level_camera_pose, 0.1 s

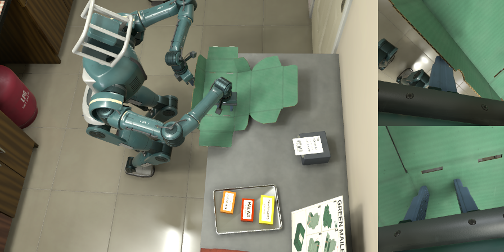R -42 1756 950, 0 100 2, -100 0 8, 44. L -192 1722 1081, 29 96 -2, 47 -16 -87, 0. Base. Camera 2591, -11 89 44, 99 12 0
R490939488500600502400500508044 L452930520529596498547484413000 B500500500

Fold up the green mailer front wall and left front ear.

R489942488500600503400500508044 L462926519529596497547483414000
